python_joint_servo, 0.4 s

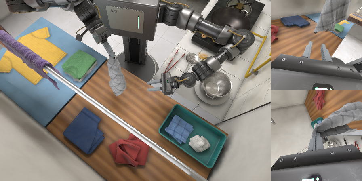R joints 125 22 -74 127 -67 -7 69, 449 23 1133, 54 62 -57, -38 -43 -82, 2. L joints 104 71 -114 122 -14 25 -103, 476 214 929, 21 -91 -37, -98 -22 0, 30. Torso joints 577. Base. Camera 841 224 1751, -37 -9 -93, -22 98 -1
right.servo_j([2.184, 0.392, -1.295, 2.223, -1.176, -0.125, 1.198])
right.gripper.move(0.002)
left.servo_j([1.811, 1.245, -1.982, 2.124, -0.243, 0.437, -1.798])
left.gripper.move(0.030)
torso.move(0.577)
base.move(0.000, 0.000, 0.000)

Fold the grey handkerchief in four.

right.servo_j([2.184, 0.391, -1.295, 2.223, -1.176, -0.125, 1.199])
right.gripper.move(0.000)
